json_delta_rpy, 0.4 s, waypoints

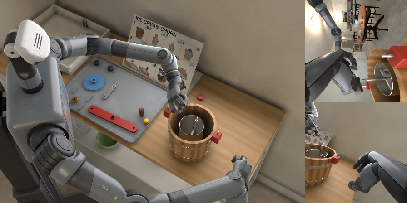R 694 -236 242, 5 49 -87, 68 62 38, 39, tips 17 19 124, 26 75 125, 6 75 124, -13 40 67. L 591 68 271, 52 -57 -64, 59 78 -21, 17, tips 17 -23 107, 26 -69 109, 6 -44 74, -13 -40 67. Base. Camera 260 -834 1572, 13 59 -79, 97 -23 -2

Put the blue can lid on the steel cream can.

{"right": {"position": {"x": -0.3, "y": 0.1, "z": 0.2}, "thumb": {"thumb_x": 0.1, "thumb_y": -0.2, "thumb_z": 0.0}, "index": {"index_x": -0.1, "index_y": 0.1, "index_z": 0.0}, "middle": {"middle_x": 0.0, "middle_y": 0.1, "middle_z": 0.0}, "ring": {"ring_x": 0.0, "ring_y": 0.0, "ring_z": 0.5}}, "left": {"position": {"x": -3.0, "y": 3.9, "z": 13.6}, "rotation": {"roll": -0.1, "pitch": 0.0, "yaw": -0.1}, "thumb": {"thumb_x": 0.0, "thumb_y": 0.3, "thumb_z": 0.5}, "index": {"index_x": -0.1, "index_y": -0.1, "index_z": 0.0}, "middle": {"middle_x": 0.0, "middle_y": 0.0, "middle_z": 0.1}, "ring": {"ring_x": -0.1, "ring_y": 0.0, "ring_z": -0.4}}}
